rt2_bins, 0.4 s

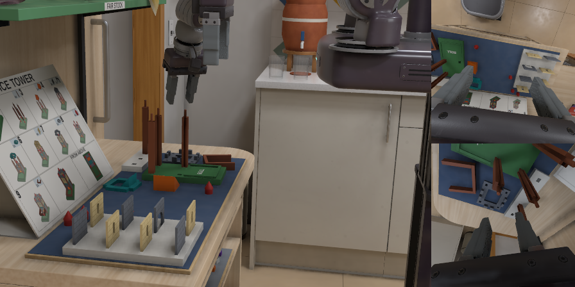R 479 -49 190, 20 -28 -94, 81 59 0, 40. L 337 240 328, 0 0 -100, 0 100 0, 94. Base. Camera 112 1452 467, 18 -95 -25, -98 -19 2

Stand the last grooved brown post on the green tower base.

0 143 109 128 128 129 186 146 128 128 128 128 128 128 0 128 128 128
